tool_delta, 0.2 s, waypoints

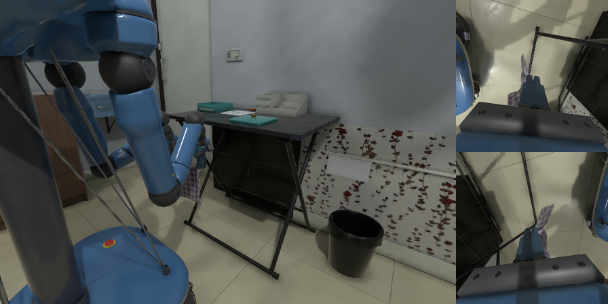R -119 366 930, 7 96 27, -62 25 -74, 2. L -277 386 1060, 17 97 17, 61 -24 75, 2. Base. Camera 922, 0 31 95, 100 0 0

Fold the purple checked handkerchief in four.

R498495481500500500498 L499503481500500500501 B500500500
